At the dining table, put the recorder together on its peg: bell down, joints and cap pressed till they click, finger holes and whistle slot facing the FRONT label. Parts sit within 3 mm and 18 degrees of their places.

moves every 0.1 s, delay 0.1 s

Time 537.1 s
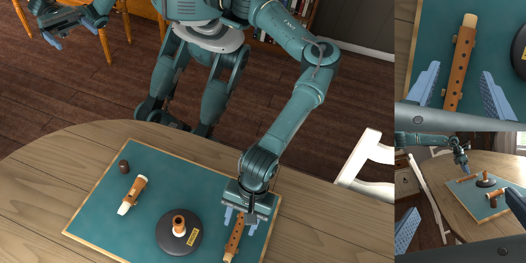C552 R414652448569508428429493430110e400692543 L524698324488597477409499542051e573629398

hold
L499507497e496499498
L498514495e491500495
L497519494e490505496
L498519495500500500486
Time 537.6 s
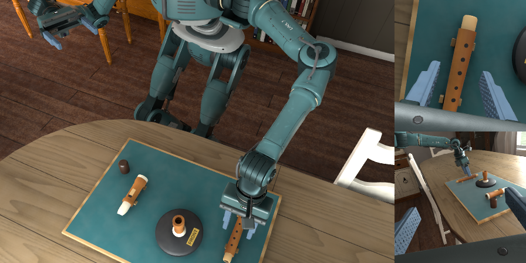C552 R414652448569508428429493430110e400692543 L523702323488597477409499542051e571629397

L499516496
L499511496
L499506498
hold
hold
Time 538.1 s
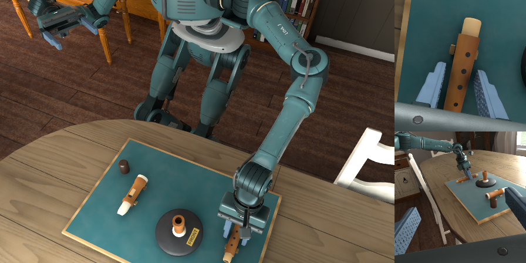C552 R414652448569508428429493430110e400692543 L522708321488597477409499542037e567633395

L500500500499500500462
hold
hold
hold
hold
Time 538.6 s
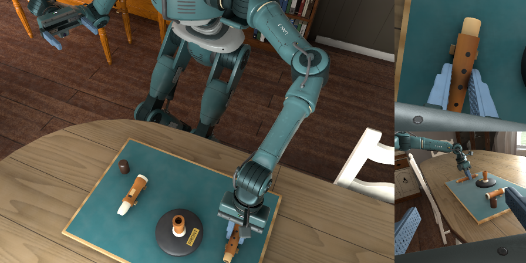C552 R414652448569508428429493430110e400692543 L522709321488596476409499542022e568633395

hold
L500489500
L499480500499501501500
L496480498494501504500
L491487496488502508500
L486487494485503510500
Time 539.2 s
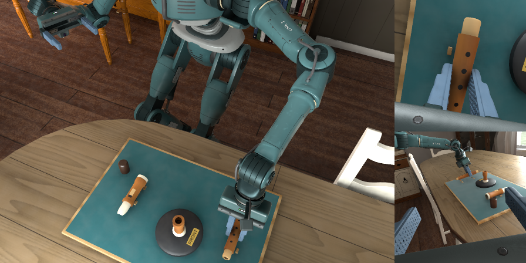C552 R414652448569508428429493430110e400692543 L521702321484594470410498543022e571631397

L482483494485504511500
L478479494485504511500
L476477494486505510500
L475475495486505510500
L475474496486505510500
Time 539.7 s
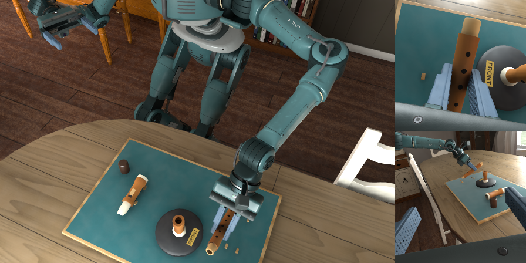C552 R414652448569508428429493430110e400692543 L510691318463577449415493552022e579630401

L475474497486506511500
L475475498486507511500
L477476500486507510500
L479476501486507510500
L481477502487507511500
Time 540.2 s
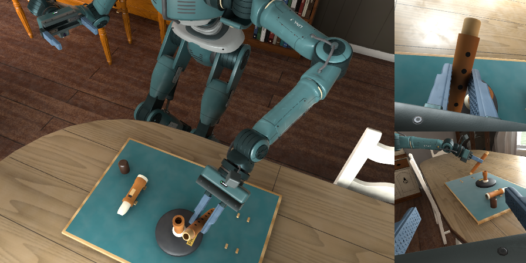C552 R414652448569508428429493430110e400692543 L496677317443553437423491563022e581631403

L483479503488507511500
L485481504488507511500
L487483506487508511500
L490486507488509511500
L492487507488509511500
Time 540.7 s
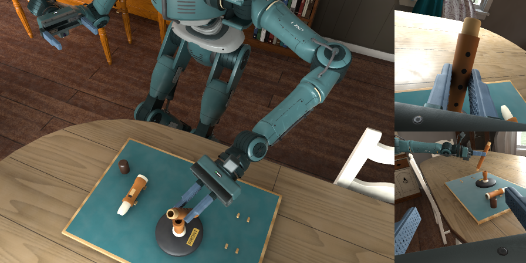C552 R414652448569508428429493430110e400692543 L488667320425524438435492575022e583636404

L493488506488508511500e500518503
L495491506489508511500e498518502
L497492507489509512500
L497493506489509512500
L498495505489509513500
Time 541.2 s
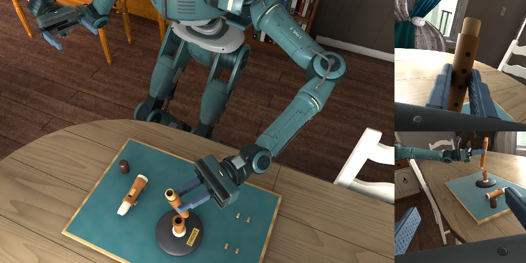C552 R414652448569508428429493430110e400692543 L486661324414493449449496586022e583644405

L499497505490508512500
L500504504494505508500
L500509502497503504500
L500507500499501501500
L500503500
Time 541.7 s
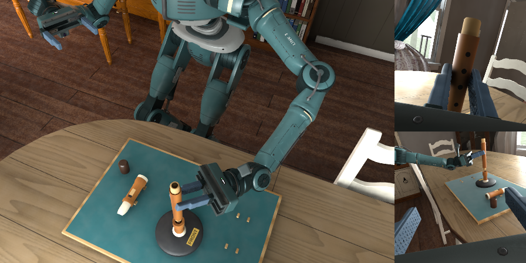C552 R414652448569508428429493430110e400692543 L486663325412475460459499591022e578650404

hold
hold
L500501500
L500503501499500501500
L500505501
L500506500
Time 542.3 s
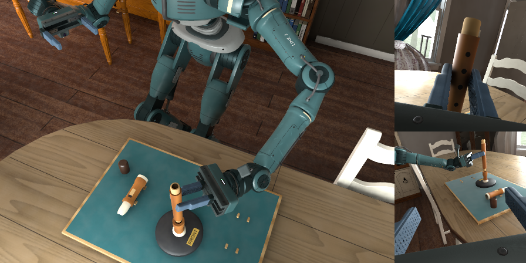C552 R414652448569508428429493430110e400692543 L486664326412474460458499591022e577650404

L500506500
L500508500
L500509500
L500513500501500499500
L500517500501500498500
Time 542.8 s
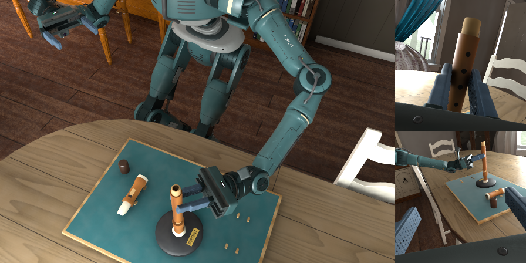C552 R414652449569508428429493430110e400692543 L486666326412473460458500591022e576652403

L499521500502500496500
L499522499
hold
hold
hold
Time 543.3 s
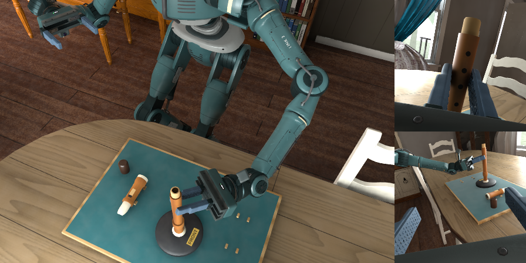C552 R414652449569507428429493430110e400692543 L485668326412472460459500591022e575653403

L501506499501500498500
L501497499500500500500
L500495499
hold
hold
hold
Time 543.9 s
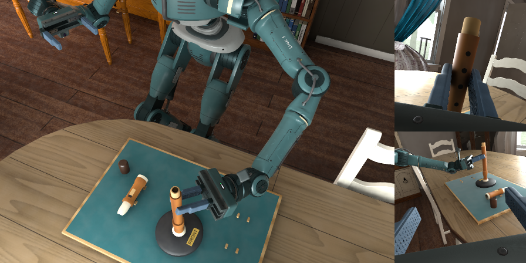C552 R414652448569508428429493430110e400692543 L485667325412473460459500591022e575653403

L501502500
L501504501500500501524
hold
hold
hold
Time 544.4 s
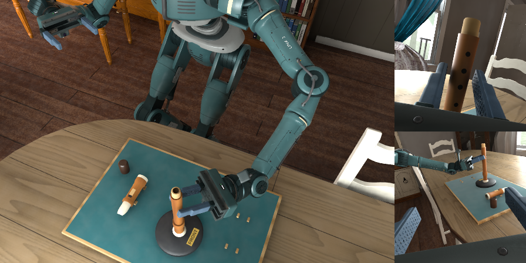C552 R414652448569508428429493430110e400692543 L486668325413472460459499591038e575653403

hold
hold
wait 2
L510503504500500500506
L519506509500500499500
L520508510503499497500
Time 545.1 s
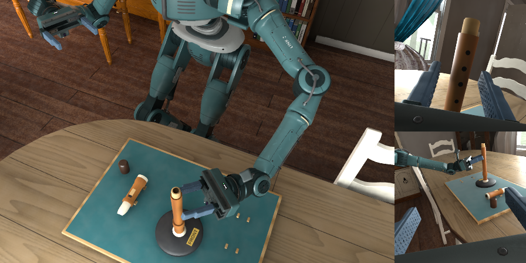C552 R414652448569508428429493430110e400692543 L489669327413472460459499591052e576653404

L515508508507498494504
L508509507510497491500
L502509506512496489500
L496509507513495488500
L493510509513495487500
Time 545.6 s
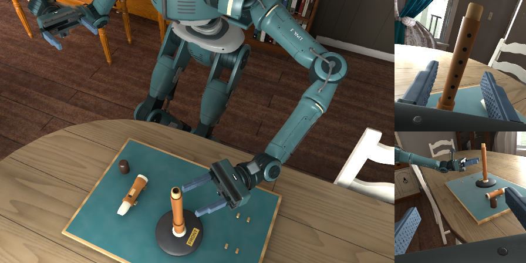C552 R414652448569508428429493430110e400692543 L494673331412493453453492588056e586646408

L491511511513495487500
L489511512513495487500
L485511513513495487500
L482512514513495487500
L480514516513495487500
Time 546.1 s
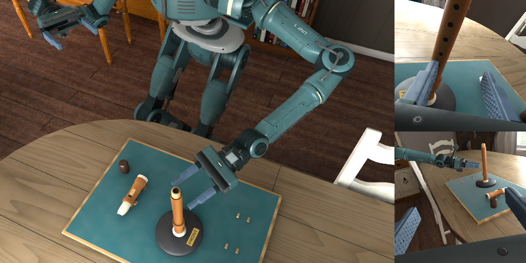C552 R414652448569508428429493430110e400692543 L487679337419526447442485580056e590642410

L481513515513495487500
L479512514512494487500
L478511514512494487500
L477512514512494487500
L477512514512494487500
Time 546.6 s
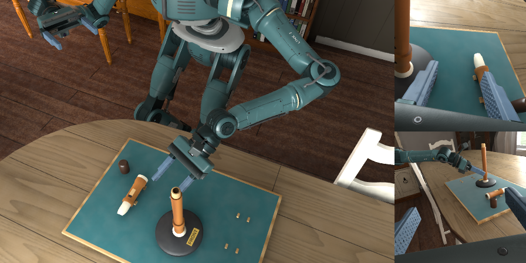C552 R414652448569508428429493430110e400692543 L476685346435556449431483570056e582651407

L477511513512493487500
L478510512512493487500
L478510511512493487500
L480510510512493487500
L482508509512493487500
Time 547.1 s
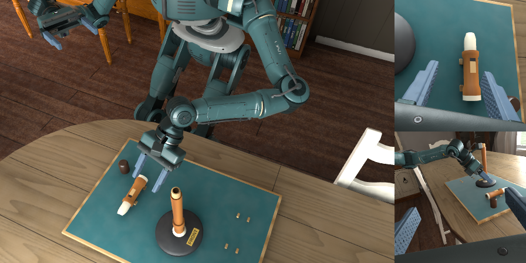C552 R414652448569508428429493430110e400692543 L463691353457580458419488558056e561657398

L484508508512492487500
L488508506512492487500
L492508504511493488500
L496507501508494491500
L499507500506495494500
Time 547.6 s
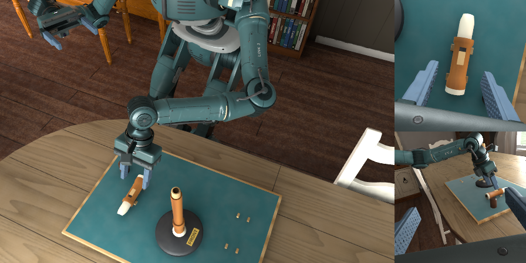C552 R414652448569508428429493430110e400692543 L457695356483595472411497545056e539656394

L500505500
hold
L500500500500500500500
hold
L500501500
L499509498500501500500
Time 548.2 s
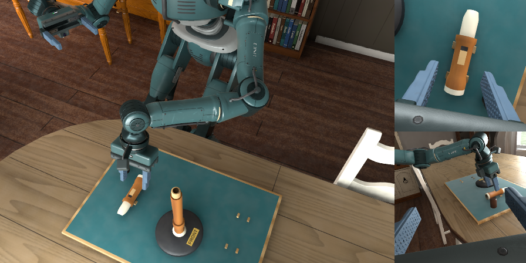C552 R414652448569508428429493430110e400692543 L457697356488596475409499541056e534655394

L498517496
L497520495
L498520495500500500486
L498516496
L498511498
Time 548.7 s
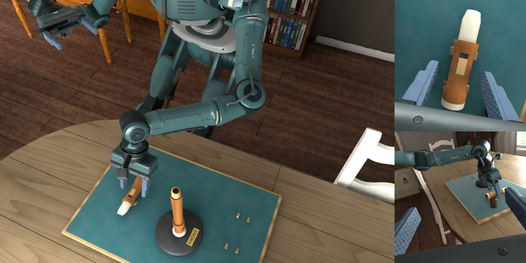C552 R414652448569508428429493430110e400692543 L456705354488596476409499542056e532658395

L499506499
hold
hold
L500499500500500500460
L501499500500500500460
